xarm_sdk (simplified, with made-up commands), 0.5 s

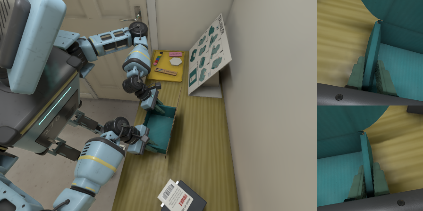R 533 13 41, 61 7 -79, 11 -99 0, 12. L 508 215 44, 63 3 -78, 9 -100 3, 20. Base. Camera 641 -152 668, -21 51 -83, 95 31 -5
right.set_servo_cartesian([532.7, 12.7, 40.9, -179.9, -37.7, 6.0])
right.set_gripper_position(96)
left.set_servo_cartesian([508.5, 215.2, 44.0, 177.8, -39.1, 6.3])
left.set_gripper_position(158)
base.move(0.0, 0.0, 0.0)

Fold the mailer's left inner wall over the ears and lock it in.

right.set_servo_cartesian([534.2, 13.5, 40.0, -179.8, -37.6, 6.0])
right.set_gripper_position(93)
left.set_servo_cartesian([507.5, 215.1, 48.2, 179.1, -37.8, 6.1])
left.set_gripper_position(91)
